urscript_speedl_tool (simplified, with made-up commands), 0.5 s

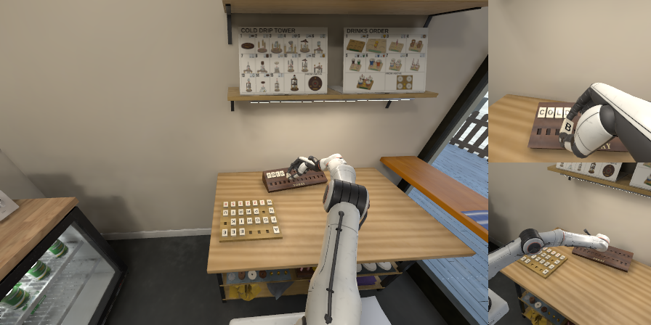R 292 669 839, -59 81 6, 2 -5 100, 18, tips 21 39 176, 22 94 178, 9 64 89, -14 61 79, -31 59 72. Base. Camera 805, 0 57 82, 100 0 0

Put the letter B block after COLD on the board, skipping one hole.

speedl(in_tool([-0.059, 0.122, -0.014, -0.48, -0.89, -0.63]), a=5)
rq_move(250)
set_thumb([0.000, 0.000, 0.000])
set_index([0.000, 0.000, 0.000])
set_middle([0.000, 0.000, 0.000])
set_ring([0.000, 0.000, 0.000])
set_little([0.000, 0.000, 0.000])
set_base([0.000, 0.000, 0.000])
